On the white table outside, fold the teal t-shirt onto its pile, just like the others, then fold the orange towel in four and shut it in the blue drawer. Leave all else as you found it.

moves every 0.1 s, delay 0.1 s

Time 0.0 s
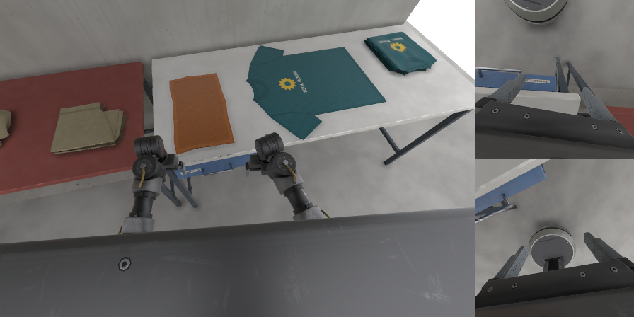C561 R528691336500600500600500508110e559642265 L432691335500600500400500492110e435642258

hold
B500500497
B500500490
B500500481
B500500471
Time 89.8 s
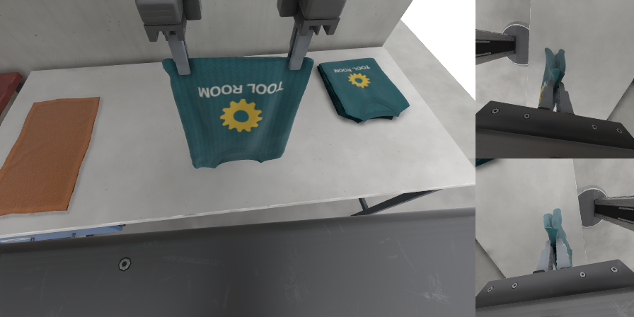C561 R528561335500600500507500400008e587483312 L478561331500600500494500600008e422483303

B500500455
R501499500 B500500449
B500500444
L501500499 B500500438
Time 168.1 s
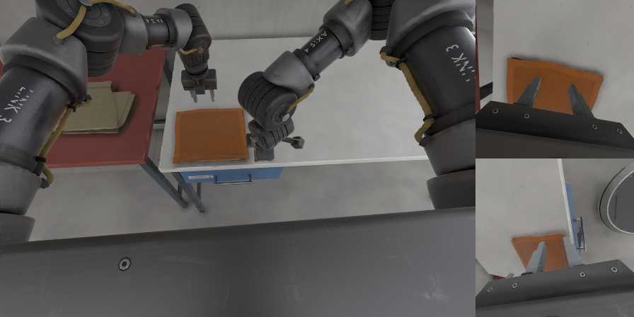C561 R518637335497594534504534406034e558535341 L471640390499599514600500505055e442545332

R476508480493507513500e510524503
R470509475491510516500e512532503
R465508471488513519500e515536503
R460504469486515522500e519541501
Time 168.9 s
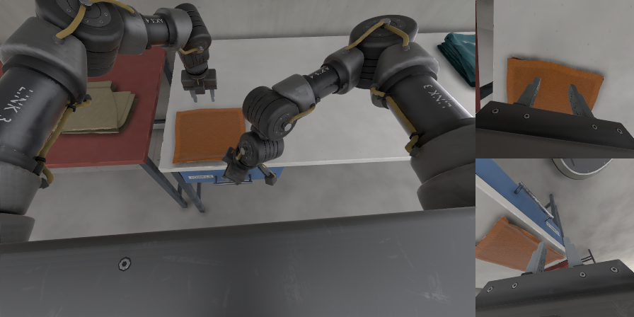C561 R492640314459590512460494408034e569563341 L471640390499599514600500506055e442545332

R469483491477531525500e529560479
R477482501476534524500e531559474
R486483510476536523500e532558469
R496485518476537522500e533555464
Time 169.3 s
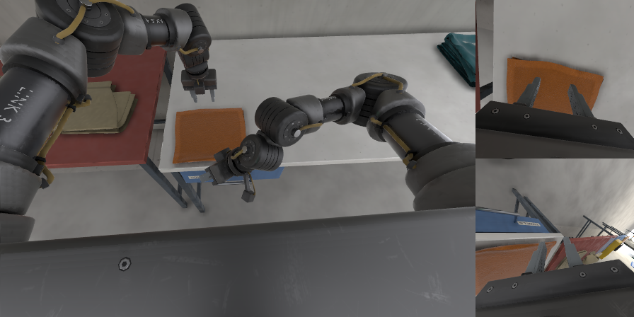C561 R479634310434574510436451442034e580586333 L471640390499599514600500506055e442545332

R506490524476537520500e533551459
R515495528477537518500e532545456
R524501530478537516500e531540455
R532506530479536514500e529535454
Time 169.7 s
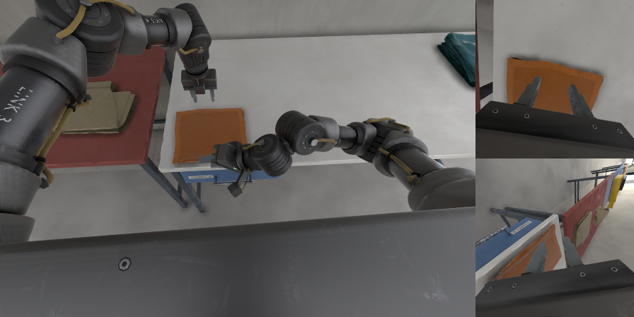C561 R480629320424560526438422500034e593606318 L471640390499599514600500506055e442545332

R537510528481534512500e527529455
R540512525483531510500e524523457
R541513521485528508500e522518460
R539514517488525506500e519514464
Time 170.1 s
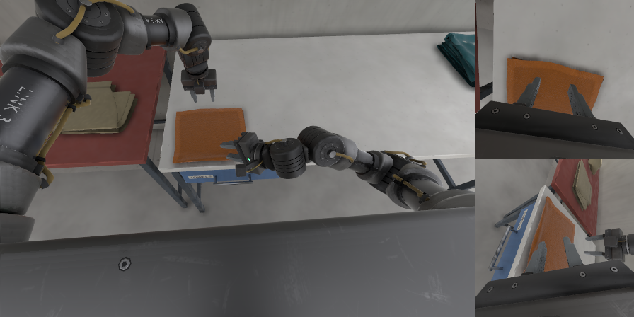C561 R495633332431557545464420548034e605618300 L471640390499599514600500506055e442545332

R536513513490522505500e516510469
R530511509492518504500e513507475
R524508506494514503500e510505481
R517506504496509502500e506504486
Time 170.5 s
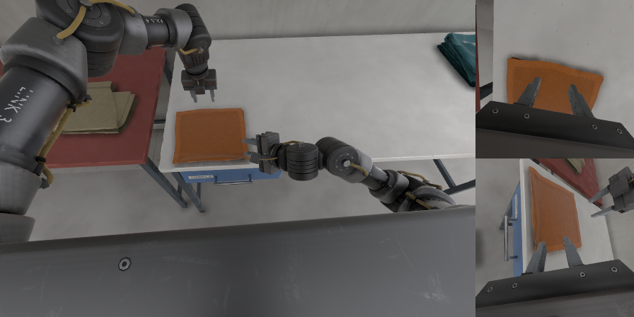C561 R510639337443560556489427567034e612622288 L471640391499599514600500506055e442545332

R509503502499505500500e503502492
R503501501500502500500e501501497
hold
hold
